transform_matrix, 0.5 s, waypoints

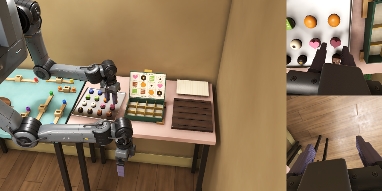R 576 -96 82, 0 0 -100, 0 -100 0, 94. L 382 316 64, 0 0 -100, 97 -23 0, 34. Base. Camera 844 -916 1131, -18 76 -62, 97 23 0
right matrix: 1.000 0.000 0.000 0.576 0.000 -1.000 0.000 -0.096 0.000 0.000 -1.000 0.082; gripper: 0.094
left matrix: 0.234 0.972 -0.004 0.382 0.972 -0.234 0.001 0.316 0.000 -0.004 -1.000 0.064; gripper: 0.034
base: 0.000 0.000 0.000

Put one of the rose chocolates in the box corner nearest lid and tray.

right matrix: 1.000 0.000 0.000 0.575 0.000 -1.000 0.001 -0.096 0.000 -0.001 -1.000 0.081
left matrix: 0.256 0.967 -0.003 0.385 0.967 -0.256 0.001 0.313 0.000 -0.003 -1.000 0.060
